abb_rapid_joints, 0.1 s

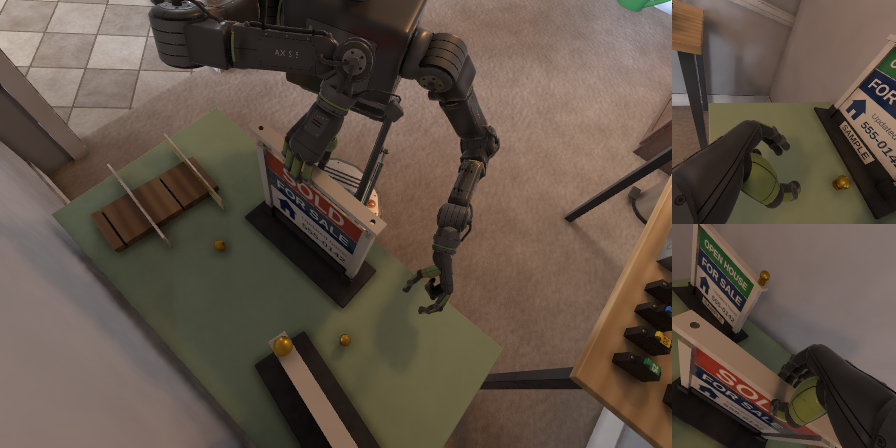R joints 109 0 -82 103 76 -112 114, 390 71 380, 2 -1 -100, 96 -28 2, 27, tips 15 25 124, 21 66 125, 4 66 125, -13 65 121, -27 62 109. L joints -20 37 13 116 20 -44 97, 456 393 116, 67 -47 -57, -48 -86 14, 47, tips 15 -16 124, 24 -78 126, 6 -78 125, -10 -40 66, -21 -39 59. Torso joints 362. Base. Camera 756 210 961, -43 -8 -90, -38 92 10
T_ROB_R: MoveAbsJ [108.7,0.2,-81.7,103.5,75.7,-111.9,113.7], vmax, fine, tool0;
T_ROB_R: g_MoveTo 26.7;
T_ROB_R: Set_thumb [14.7,24.5,124.1];
T_ROB_R: Set_index [20.9,66.4,125.3];
T_ROB_R: Set_middle [4.5,66.1,125.2];
T_ROB_R: Set_ring [-12.6,65.3,121.4];
T_ROB_R: Set_little [-27.3,62.5,109.1];
T_ROB_L: MoveAbsJ [-19.6,37.3,12.7,116.2,19.8,-44.2,97.3], vmax, fine, tool0;
T_ROB_L: g_MoveTo 46.6;
T_ROB_L: Set_thumb [14.8,-16.1,124.1];
T_ROB_L: Set_index [23.5,-77.8,125.8];
T_ROB_L: Set_middle [6.3,-77.5,125.5];
T_ROB_L: Set_ring [-9.9,-40.1,65.9];
T_ROB_L: Set_little [-21.0,-39.2,59.5];
Set_torso [362.1];
Set_base [0.0,0.0,0.0];

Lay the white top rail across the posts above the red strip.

T_ROB_R: MoveAbsJ [109.9,0.2,-83.1,103.3,76.7,-110.2,114.1], vmax, fine, tool0;
T_ROB_R: g_MoveTo 12.1;
T_ROB_R: Set_thumb [15.7,46.5,118.0];
T_ROB_R: Set_index [20.9,53.7,121.4];
T_ROB_R: Set_middle [4.7,60.3,123.3];
T_ROB_R: Set_ring [-12.3,63.0,120.4];
T_ROB_L: Set_thumb [14.7,-16.2,124.1];
T_ROB_L: Set_index [23.9,-78.6,125.3];
T_ROB_L: Set_middle [6.3,-78.4,125.0];
T_ROB_L: Set_ring [-9.9,-40.6,65.7];
T_ROB_L: Set_little [-21.3,-39.2,58.8];
Set_base [-0.2,-0.1,0.0];
